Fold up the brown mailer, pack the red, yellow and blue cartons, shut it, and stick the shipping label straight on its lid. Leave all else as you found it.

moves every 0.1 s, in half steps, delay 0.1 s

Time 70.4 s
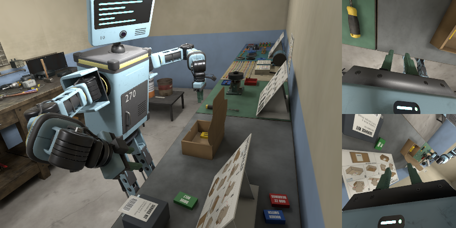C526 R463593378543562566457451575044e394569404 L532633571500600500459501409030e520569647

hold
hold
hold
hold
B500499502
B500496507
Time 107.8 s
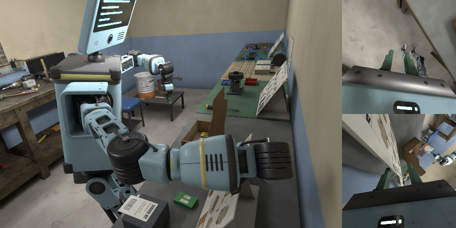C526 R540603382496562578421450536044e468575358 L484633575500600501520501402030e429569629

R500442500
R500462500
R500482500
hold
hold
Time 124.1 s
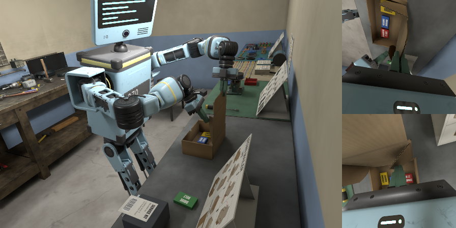C526 R533623480552584488459513410000e456578428 L551599498484595473589502455002e531554585

R542498494496500495500
R524500493
hold
hold
R476500498503500504500
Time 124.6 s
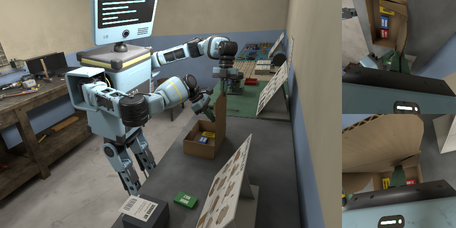C526 R538623479554583487459512409000e458578430 L551599498486595472590501457002e531554585

R442500502510498508500 L496512503503504504540
R430500493514498512500 L499508502502502501540
R443502480515498515500 L498498499500502500540
R457500467514496517500 L500488500500502500528
R463502459517496519500 L500496500
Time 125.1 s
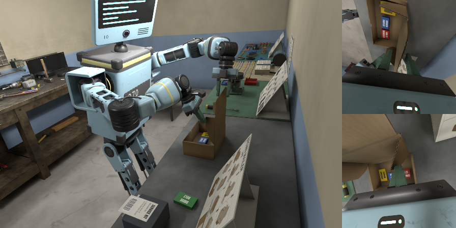C526 R524622476545589498460518410000e448578421 L551599499484595474590502456050e531554585

R474502447520496522500
R483502440521496523500 L500500500499500502506
R471516461524494515500 L500476500
R452532496527494501500 L503448499500500500509
R443550521532496492500 L505438496503506495500
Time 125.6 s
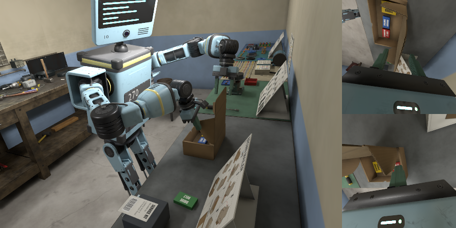C526 R517624466532593516460529413000e438579415 L551595499484595473589503455062e531553585

R445560529535496490500 L510450494508514490507
R457562533536494493500 L518474492510524485500
R471556532532494495500 L525492489513532480508
R482546529525496496500 L527502488515536476500
R487534520518498496500 L525502489516536475508
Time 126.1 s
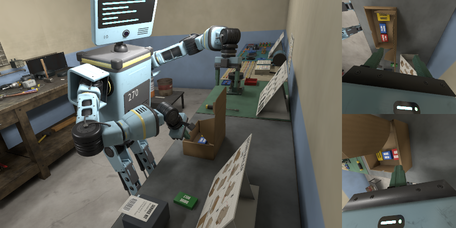C526 R505640474537581546467558425000e419593411 L556587496494599486576495436080e524547571

R491518511510498499500 L524502490516534475500
L525502489515534476500
R499502502 L518504492510524485500
hold
L503502502
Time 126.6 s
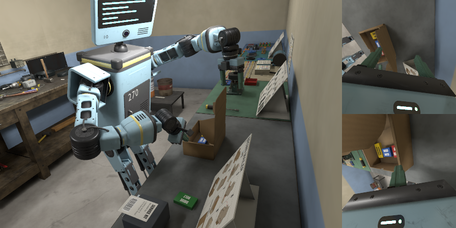C526 R504643476537578550468561427000e417594411 L561587494508600496558492419088e519547562

hold
hold
R505510498e506498501 L503508499499498497500
R510522499500498500500e511504504 L509516500499496497500
R513528501e513510505 L508520502
